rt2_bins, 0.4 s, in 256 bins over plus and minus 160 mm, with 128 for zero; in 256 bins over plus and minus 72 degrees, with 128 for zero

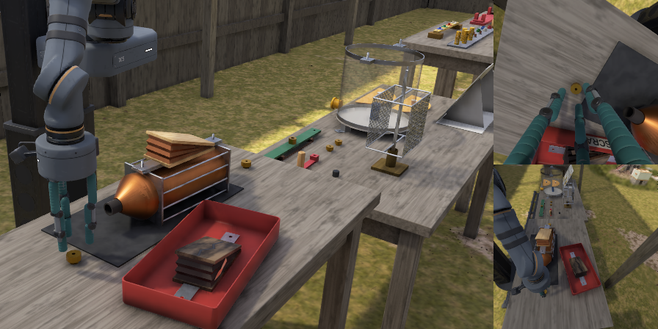R 363 -493 54, 1 1 -100, -86 51 0, 43. Base. Camera 994 -1246 638, -33 85 -40, 92 39 6

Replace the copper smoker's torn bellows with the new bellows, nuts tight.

0 128 128 125 128 128 128 169 128 128 128
